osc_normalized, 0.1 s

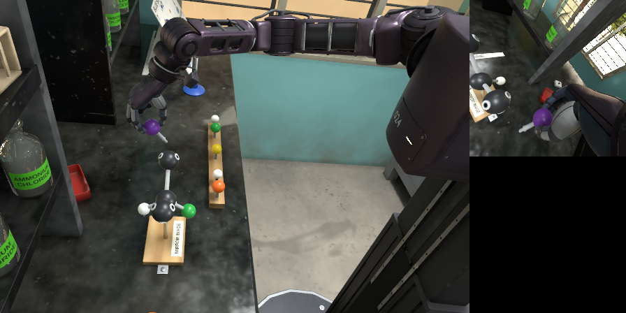R 587 -129 238, -16 -8 -98, 89 41 -18, 28, tips 12 19 104, 20 59 105, 5 59 105, -9 36 47, -18 35 42. Base. Camera 439 491 727, -6 -75 -66, -99 -4 13

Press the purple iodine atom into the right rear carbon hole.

[0.049, 0.102, 0.034, 0.009, 0.093, 0.045, 0.68, 0.000, 0.000, 0.000, 0.000, 0.000, 0.000, 0.000, 0.000, 0.000, 0.000, 0.000, 0.000, 0.000, 0.000, 0.000, 0.000, 0.000, 0.000]
